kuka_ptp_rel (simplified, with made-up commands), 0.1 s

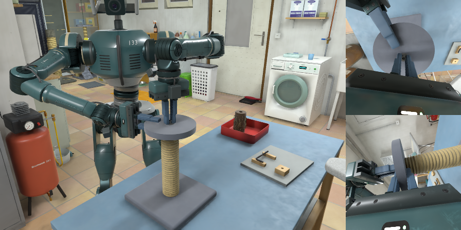R joints 81 20 -109 93 -60 -26 -127, 540 124 273, 52 86 0, 0 0 -100, 18. L joints 100 28 -94 72 -83 93 -117, 562 164 295, 1 0 -100, -33 94 0, 12. Torso joints 461. Base. Camera 1275 79 587, -92 12 -36, 14 99 -1

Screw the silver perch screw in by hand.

R: GRIP(0.2)
L: GRIP(0.0)
